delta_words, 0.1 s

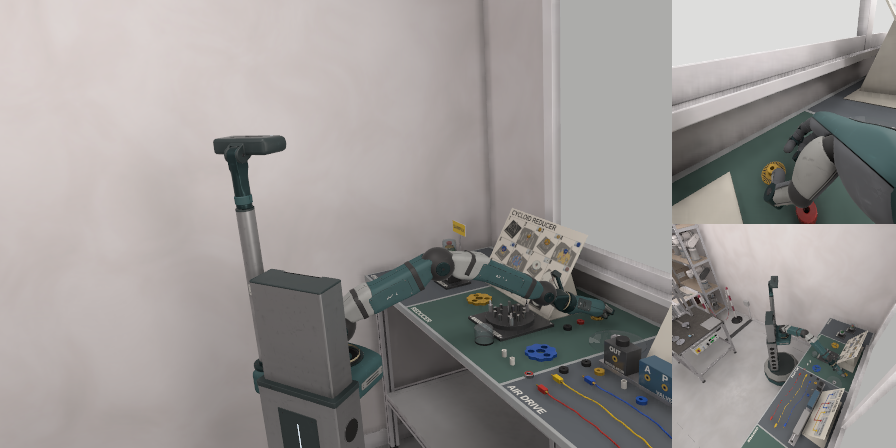R 741 881 1740, 46 63 63, 81 0 -59, 17, tips 17 23 106, 17 66 107, 6 43 73. Base. Camera 906, -3 28 96, 99 11 0

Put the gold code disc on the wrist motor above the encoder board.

R right 6 down 7 away 12 tipaway 0 close 4t500503501i500499501m500501501 B500500500
